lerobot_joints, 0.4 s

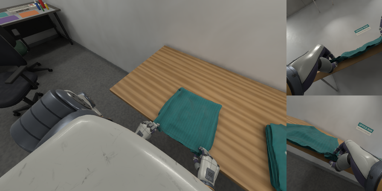R joints 30 52 -108 127 -61 -79 119, 342 -116 3, 57 27 -78, 80 1 59, 12, tips 15 28 124, 16 68 125, 6 43 74, -10 40 66, -22 39 60. L joints 15 45 -101 107 -98 -91 126, 325 118 7, 89 -25 -39, -40 0 -92, 0, tips 16 -43 122, 16 -58 125, 6 -45 63, -10 -43 56, -22 -42 51. Torso joints 707. Base. Head 39 54. Camera 107 46 609, 46 37 -81, 63 -78 0
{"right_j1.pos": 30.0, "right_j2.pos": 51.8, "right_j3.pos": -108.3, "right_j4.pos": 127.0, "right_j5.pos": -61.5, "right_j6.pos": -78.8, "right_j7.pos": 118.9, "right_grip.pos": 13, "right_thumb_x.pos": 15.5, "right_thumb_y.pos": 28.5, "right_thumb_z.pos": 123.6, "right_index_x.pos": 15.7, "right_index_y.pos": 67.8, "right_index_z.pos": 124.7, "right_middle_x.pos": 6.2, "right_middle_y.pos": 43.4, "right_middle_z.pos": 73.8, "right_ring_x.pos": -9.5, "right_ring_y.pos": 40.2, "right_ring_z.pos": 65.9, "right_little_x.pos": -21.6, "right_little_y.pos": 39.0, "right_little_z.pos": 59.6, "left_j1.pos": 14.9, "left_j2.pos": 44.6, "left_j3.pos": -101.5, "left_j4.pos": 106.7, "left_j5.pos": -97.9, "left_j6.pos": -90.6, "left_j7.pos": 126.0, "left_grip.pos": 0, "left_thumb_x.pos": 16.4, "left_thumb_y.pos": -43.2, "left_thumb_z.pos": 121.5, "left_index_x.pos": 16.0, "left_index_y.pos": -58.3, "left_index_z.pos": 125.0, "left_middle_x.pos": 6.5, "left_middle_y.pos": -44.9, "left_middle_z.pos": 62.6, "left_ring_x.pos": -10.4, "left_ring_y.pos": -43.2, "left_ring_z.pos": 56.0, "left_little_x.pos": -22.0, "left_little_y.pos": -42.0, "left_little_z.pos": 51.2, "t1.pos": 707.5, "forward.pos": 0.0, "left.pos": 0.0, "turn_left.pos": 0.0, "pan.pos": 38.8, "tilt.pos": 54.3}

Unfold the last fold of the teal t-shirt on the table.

{"right_j1.pos": 26.5, "right_j2.pos": 48.5, "right_j3.pos": -110.5, "right_j4.pos": 119.2, "right_j5.pos": -76.9, "right_j6.pos": -85.1, "right_j7.pos": 123.1, "right_grip.pos": 8, "right_thumb_x.pos": 14.5, "right_thumb_y.pos": 30.7, "right_thumb_z.pos": 124.2, "right_index_x.pos": 14.7, "right_index_y.pos": 65.0, "right_index_z.pos": 125.3, "right_middle_x.pos": 6.2, "right_middle_y.pos": 43.4, "right_middle_z.pos": 74.3, "right_ring_x.pos": -9.5, "right_ring_y.pos": 40.2, "right_ring_z.pos": 66.5, "right_little_x.pos": -20.6, "right_little_y.pos": 39.0, "right_little_z.pos": 59.2, "left_j1.pos": 15.0, "left_j2.pos": 44.6, "left_j3.pos": -101.5, "left_j4.pos": 106.8, "left_j5.pos": -97.9, "left_j6.pos": -90.5, "left_j7.pos": 126.0, "left_grip.pos": 0, "left_thumb_x.pos": 19.9, "left_thumb_y.pos": -71.8, "left_thumb_z.pos": 105.7, "left_index_x.pos": 23.0, "left_index_y.pos": -23.3, "left_index_z.pos": 104.9, "left_middle_x.pos": 6.4, "left_middle_y.pos": -44.9, "left_middle_z.pos": 63.0, "left_ring_x.pos": -10.6, "left_ring_y.pos": -43.2, "left_ring_z.pos": 55.7, "left_little_x.pos": -21.6, "left_little_y.pos": -41.9, "left_little_z.pos": 51.2, "t1.pos": 707.3, "forward.pos": 0.0, "left.pos": 0.0, "turn_left.pos": 0.0, "pan.pos": 38.8, "tilt.pos": 54.3}
